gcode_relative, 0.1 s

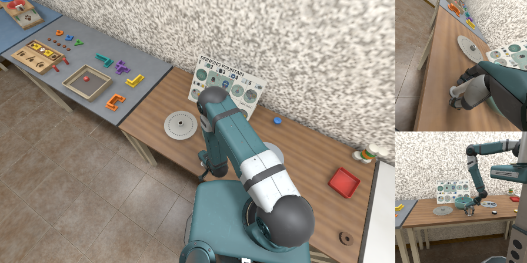R 343 200 21, 1 0 -100, 84 55 0, 39, tips 15 18 124, 21 72 125, 4 71 126. Base. Camera 4 183 1022, 46 7 -88, 15 -99 0

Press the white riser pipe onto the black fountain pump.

G91 G1 X0.0 Y0.0 Z0.0 A0.0 B0.0 C0.0 S30.0
M100 (thumb) 0.0 1.6 0.0
M100 (index) 0.0 -1.5 0.0
M100 (middle) 0.0 -1.8 0.0
